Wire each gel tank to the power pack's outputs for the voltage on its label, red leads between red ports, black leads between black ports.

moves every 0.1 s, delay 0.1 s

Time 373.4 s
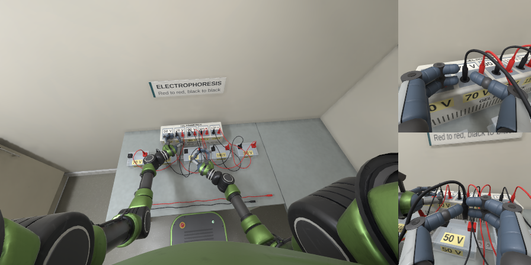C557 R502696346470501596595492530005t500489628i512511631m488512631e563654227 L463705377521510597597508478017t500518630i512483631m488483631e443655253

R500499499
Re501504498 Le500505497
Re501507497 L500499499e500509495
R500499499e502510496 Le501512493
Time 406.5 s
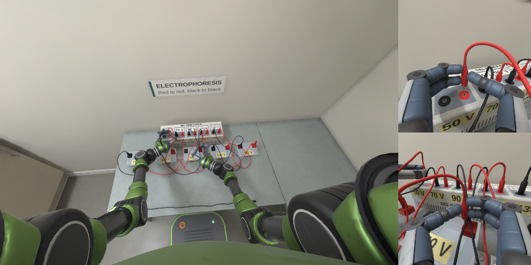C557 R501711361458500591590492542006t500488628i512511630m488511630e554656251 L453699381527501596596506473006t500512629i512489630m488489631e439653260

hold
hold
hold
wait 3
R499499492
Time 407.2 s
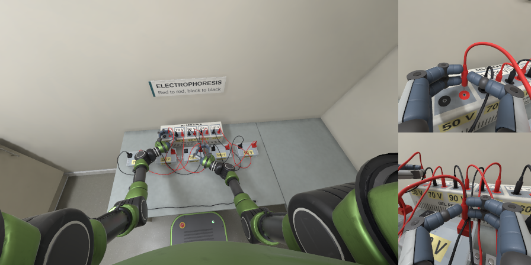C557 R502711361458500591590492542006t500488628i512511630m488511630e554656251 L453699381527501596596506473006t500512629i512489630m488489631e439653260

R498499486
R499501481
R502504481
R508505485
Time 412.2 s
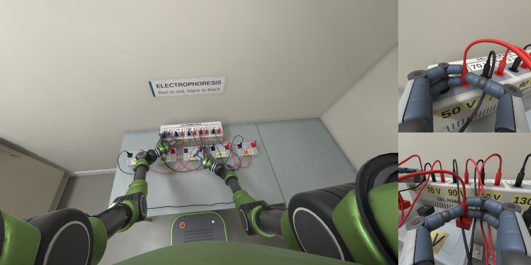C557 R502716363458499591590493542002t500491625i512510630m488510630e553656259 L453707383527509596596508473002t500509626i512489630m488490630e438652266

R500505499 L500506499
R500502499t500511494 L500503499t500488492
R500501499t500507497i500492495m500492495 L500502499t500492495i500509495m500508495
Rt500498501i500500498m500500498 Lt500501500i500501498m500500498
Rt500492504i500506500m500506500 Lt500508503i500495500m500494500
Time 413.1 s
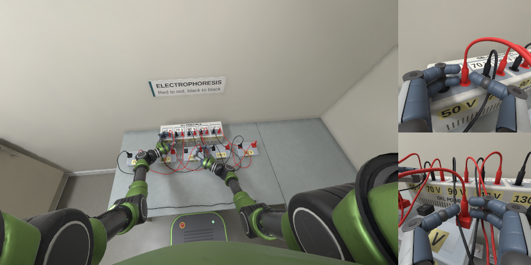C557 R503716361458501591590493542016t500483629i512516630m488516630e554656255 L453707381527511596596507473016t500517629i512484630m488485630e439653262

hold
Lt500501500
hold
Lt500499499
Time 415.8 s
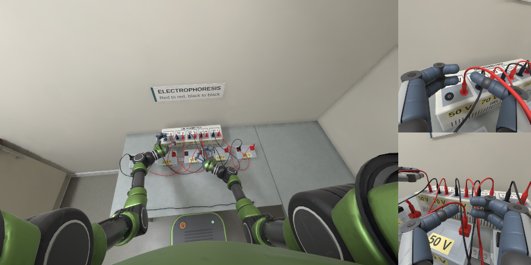C557 R505712356458500591590493542018t500482629i512517630m488517630e555657246 L452703376527510596596507473017t500518630i512483631m488483631e440656254

hold
hold
hold
hold
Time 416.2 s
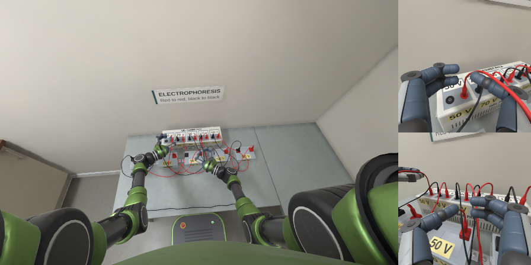C557 R505714356458500591590493542018t500482629i512517630m488517630e555656247 L452705375527510596596507473017t500518630i512483631m488483631e440654254

hold
Lt500499500
R500496499 Lt500500499
R501487497 Lt500500499
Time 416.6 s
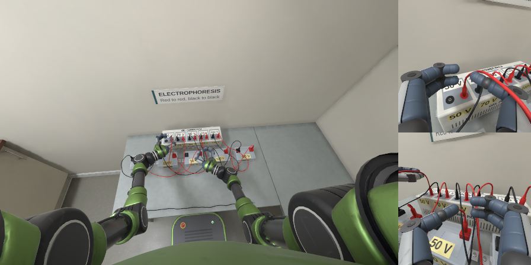C557 R505713356458500591590493542018t500482629i512517630m488517630e555656247 L452704375527510596596507473017t500518629i512483631m488483631e440654254

R504480493500499499500 L497497496499501502500t500501500
R512480486498497495500 L491494485498504505500
R520487479496494490500 L482492472496507509500
R528500474494493486500 L476493460493509513500
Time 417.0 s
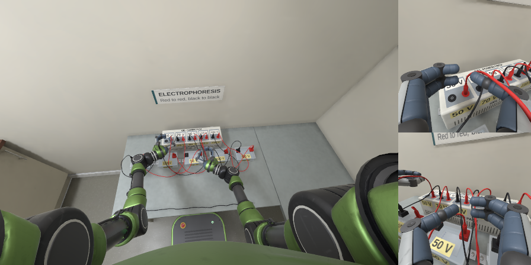C557 R507708353456503590589491544018t500482629i512517630m488517630e556656241 L450704373529512595595510470018t500518629i512483631m488483631e440655253

R531510473492492483500 L472497454490510516500
R533515473491491481500 L473504452488510517500
R533515474490490481500 L474510453488510517500t500500501
R533515473490490481500 L477515454488510517500
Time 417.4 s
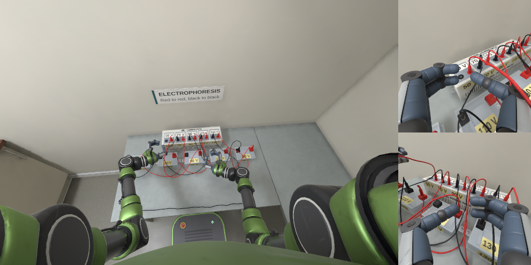C557 R517711345449520584581479554018t500482629i512517630m488517630e554655233 L441704358536528589588522458018t500518629i512483631m488483631e442656244

R533515473490490481500 L478517454489510517500
R533514472490490480500 L479517453489510517500t500500499
R533513472489490480500 L479518452488511517500t500500499
R532512472489490481500 L479518452488510517500
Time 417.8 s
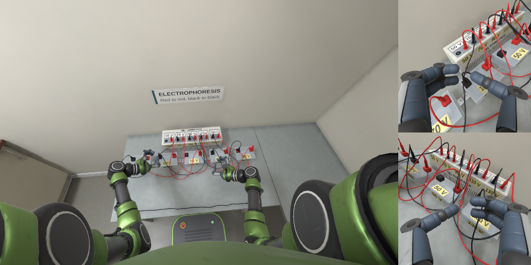C557 R528717335447541574568469566018t500482629i512517630m488517630e551654229 L434710342538547580577532445018t500518630i512483631m488483631e444656238

R532512473490491481500 L479518452488510517500
R532512473490490481500 L480518453488510517500
R532511473490490481500 L480518453487511517500
R532511473489490481500 L480518453487511517500
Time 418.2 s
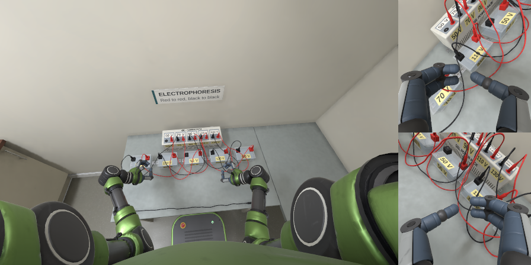C557 R540722326451561562553464577018t500482629i512517630m488517630e548654228 L426716326536564568562537431018t500518629i512483631m488483631e447656234

R531511473489490481500 L480517453488510517500
R531511473490490481500 L481517452488510517500
R531511473490490481500 L481517452488510517500
R532511472490490481500 L481516452487511516500
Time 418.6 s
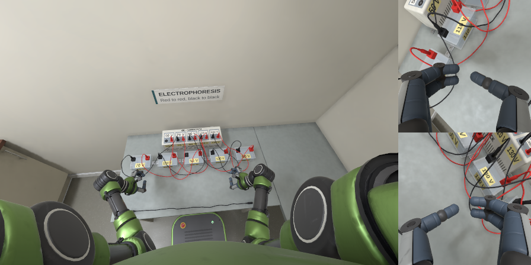C557 R551726316460578548535465587018t500482629i512517630m488517630e547654228 L419723310529579554546538420018t500518629i512483631m488483631e450656231

R532510473489490480500 L480515453486511516500
R532510473489490480500 L480515453486511516500
R531510473489489481500 L480515453486511516500
R531511472489490481500 L479515453486511516500
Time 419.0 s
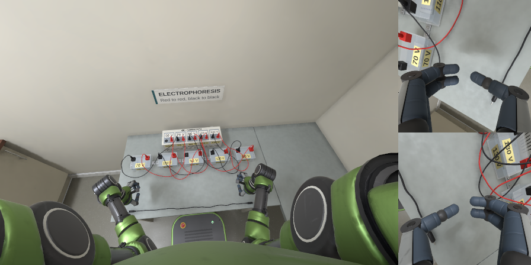C557 R562730307474591534517470594018t500482629i512517630m488517630e546654227 L412728294518591537529531410018t500518629i512483631m488483631e454655227

R531511472489490481500 L480515453486511516500
R531512471489490481500 L480515453486511516500
R529514469489491483500 L482518458486510514500
R521520466489494488500 L487522471487507510500
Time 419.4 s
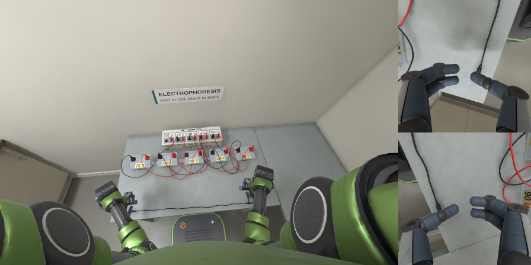C557 R573734297492598520500480598018t500482629i512517630m488517630e546654226 L405733277505598521513520403018t500518629i512483631m488483631e458654224

R513523465490497493500 L493525485489504505500
R506523469492499497500 L498524495491502502500
R503518476494499498500 L499518499494501500500
R501510486496500499500 L500511500
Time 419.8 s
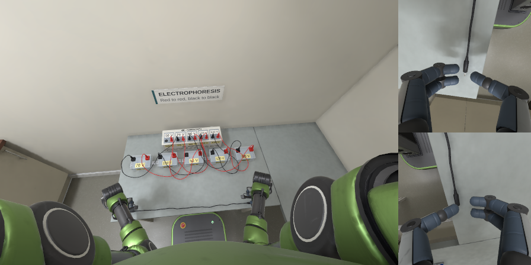C557 R578741286499600509495491599018t500482629i512517630m488517630e545653225 L402741272499600508508508401018t500518629i512483631m488483631e457655225

hold
hold
hold
R500500500
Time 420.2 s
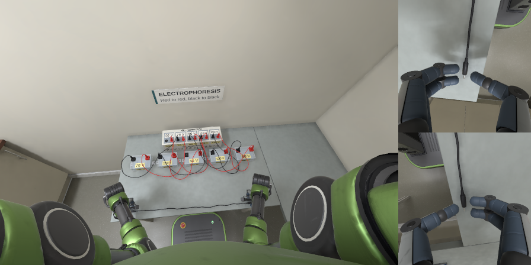C557 R578743283500600506495494600018t500482629i512517630m488517630e545653225 L402743271500600506507506400018t500518629i512483631m488483631e455655226

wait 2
Rt500501500 Lm500501500
Rt500503498i500498499m500498499 Lt500497499i500502499m500502499
Rt500501500i500499500m500500501 Lt500499500i500501500m500501500
Rt500502499i500498500m500498500 Lt500498499i500502499m500502499
R500503499t500503499i500497499m500497499 L500503500499500500500t500499500i500501500m500501500
R500512499499500500500t500500501i500500501m500499500 L500512500498500500500
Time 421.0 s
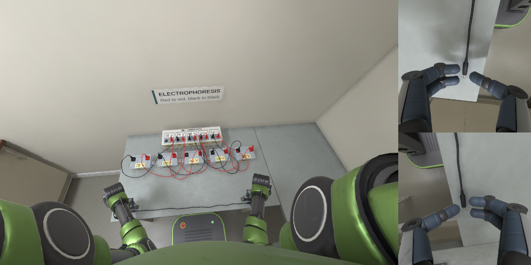C557 R578743283500600506495494600015t500484629i512516630m488516630e545653225 L402743271500600506507506400015t500517629i512484630m488485630e455655226

R500520498498500500500i500500501 L499520500t500497499i500502499m500502499
R500523499 L499524500498500500500t500500501i500500501m500500501
R500522499498500500500 L499522500498500500500
R500520499498500500500 L500519500498500500500m500499501
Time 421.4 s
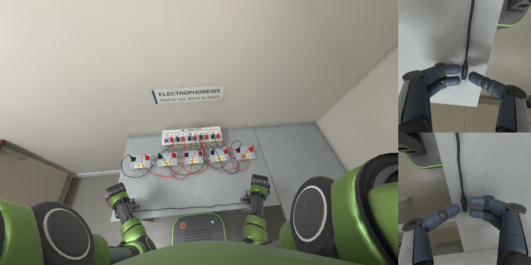C557 R578749283500600504495496600014t500484629i512515631m488515630e546654227 L402749271500600504507504400012t500515628i512486630m488486630e453656229

R501516500 L501515499498501500500
R500510499 L501509499
R500507500t500503502i500495500m500495500 Lt500497502i500505500m500505500
hold
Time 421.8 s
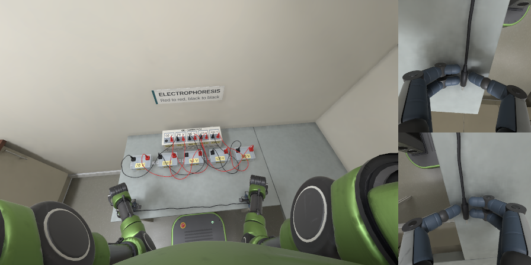C557 R578753283500600502495498600012t500485627i512515630m488515630e548655231 L402753272500600502507502400012t500514627i512485630m488485630e450656232

hold
Rt500497502i500501500m500501500 Lt500502502i500499500m500500501
Rt500499501i500499499m500499499 L501507501t500500501i500501499m500501499
Rt500501500i500498499m500498499 Lt500498499i500502498m500503498
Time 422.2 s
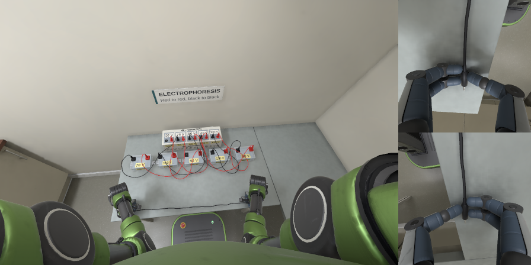C557 R578753283500600503495497600007t500488627i512512630m488512630e547655231 L401753272499600502506502400007t500512628i512488630m488488631e450656232

R500504501 L501505501
R500499501 L501500501
R500494501 L501494500i500502500
R500489500 L501489500
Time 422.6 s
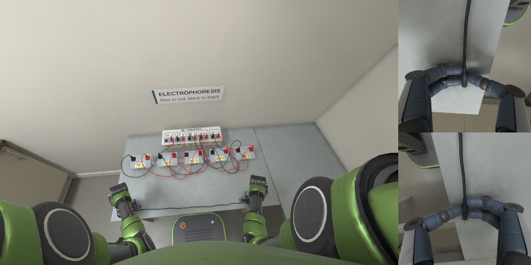C557 R578753283500600503495497600007t500488626i512511629m488512629e547654231 L401753272500600502506502400006t500512626i512488629m488489629e450656232

R500486500t500503499i500498499m500497499 L500485500
R500485499 L500485500t500497499
R500488498 L500488499
Ri500497499
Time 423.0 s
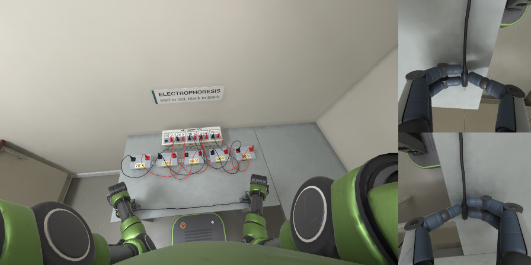C557 R578749283500600503495497600006t500488628i512511630m488511630e547654228 L402749271500600502506502400007t500512628i512488630m488489630e452656229

L500497499i500503499
R500499500
Ri500498499
hold
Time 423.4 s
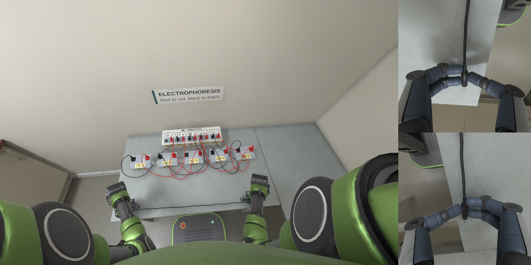C557 R578748283500600503495497600006t500488628i512511630m488511630e546654227 L402747272500600502506502400006t500512628i512489630m488489630e452656229

Lm500502500
L500499499i500501500
R500494503502500500500 L500493499503500500500
R499486508506500501500 L501486500507499500500t500498499
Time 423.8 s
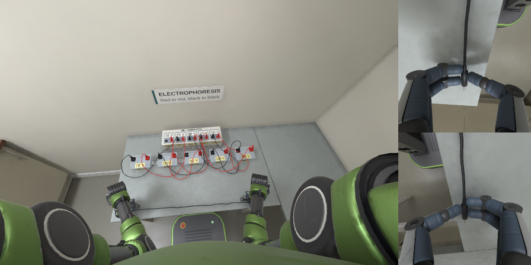C557 R578747283500600503495497600006t500488628i512511630m488511630e546654227 L402747271500600502506502400007t500512628i512489630m488488630e452656229

R492482516509502505500 L503480508511497497500i500502499
R482482522510504510500 L506479518514494494500
R472484528509506515500 L508479528515492489500
R465485531508507517500 L510480535516491487500
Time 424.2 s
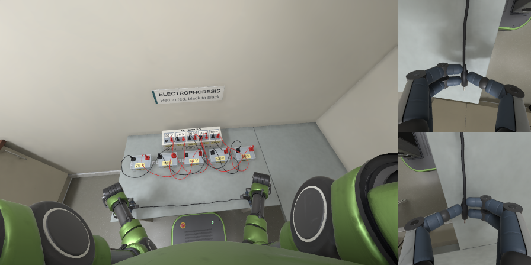C557 R575743287495599511497489599006t500488628i512511630m488511630e545653226 L403742274502599512510512401007t500512628i512488631m488488631e455655226

R462486531509508519500 L510480539516490485500
R461486529509508519500 L512481539516490485500
R460485527511508519500 L512481539516490485500t500497499i500503499m500503499
R460484525511508518500 L512481538516490485500i500503498m500503498
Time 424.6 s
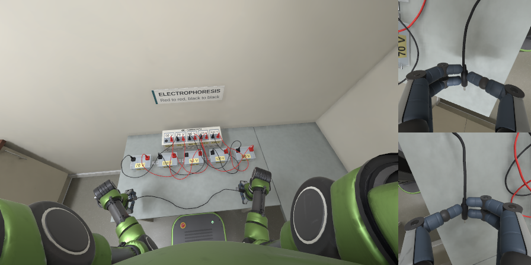C557 R563738298477595522509480598006t500488628i512511630m488511630e547654227 L407735287515594531524527407007t500512628i512488631m488488631e454655228

R459484524511509518500 L512481538516489485500t500496498
R459484524511509518500 L513481538516489484500m500504498
R458484525511509519500t500504498i500498500 L513480539516489485500
R458484525510508519500 L514479540517489485500
